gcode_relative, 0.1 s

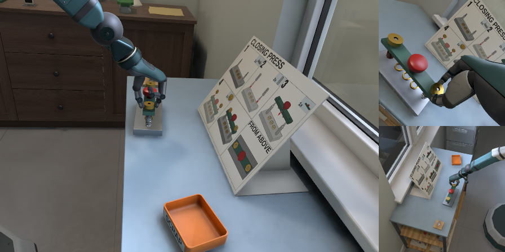R 632 -133 96, 0 0 -100, 97 -25 0, 15, tips 14 23 124, 15 63 126, 7 44 71. Camera 287 -837 502, 49 71 -51, 85 -51 10

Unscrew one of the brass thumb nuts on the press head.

G91 G1 X0.0 Y0.0 Z0.0 A0.0 B0.0 C0.0 S0.1
M100 (index) 1.5 -0.5 -0.7
